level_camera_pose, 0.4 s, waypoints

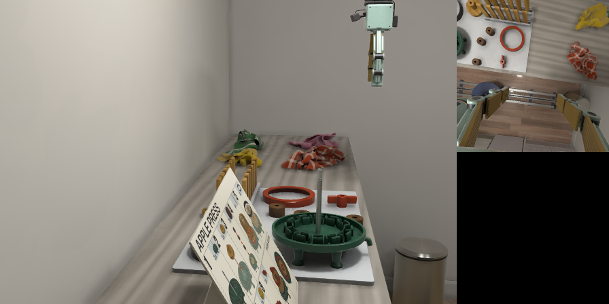R 485 172 1818, 1 100 1, 16 -1 99, 131. Base. Camera 558, 0 22 97, 100 1 0
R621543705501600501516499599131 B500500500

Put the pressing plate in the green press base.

R601548690500600500516500599063 B500501500
